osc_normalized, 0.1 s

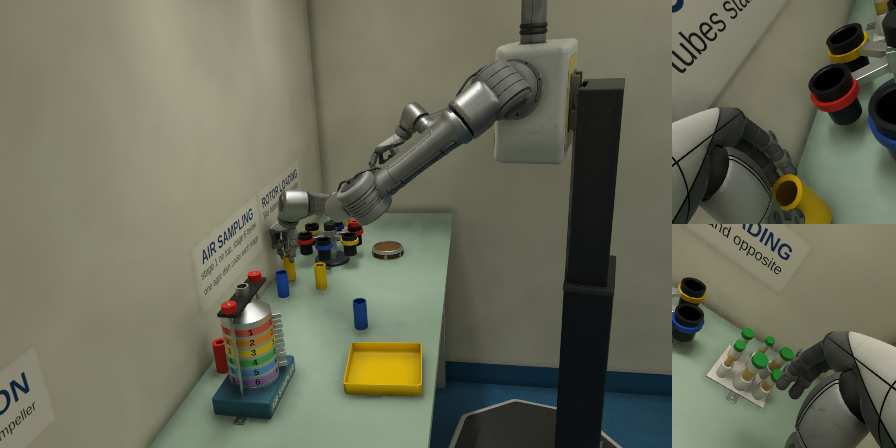R 599 -350 1052, -1 0 -100, 99 15 -1, 64, tips 12 11 134, 26 91 136, 7 91 136, -11 43 71. L 749 140 907, 0 0 -100, -85 53 0, 28, tips 15 -28 133, 26 -73 135, 6 -72 135, -11 -43 68. Base. Camera -153 1537 1589, 43 -84 -33, -90 -44 -8

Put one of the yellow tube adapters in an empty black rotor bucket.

[0.000, 0.000, 0.000, 0.000, 0.000, 0.000, -0.22, 0.000, 0.000, 0.000, 0.000, 0.000, 0.000, 0.000, 0.000, 0.000, 0.000, 0.000, 0.000, 0.001, -0.010, 0.106, 0.007, 0.000, 0.007, 0.74, 0.000, 0.000, 0.000, 0.000, 0.000, 0.000, 0.000, 0.000, 0.000, 0.000, 0.000, 0.000, 0.000, 0.000, 0.000]
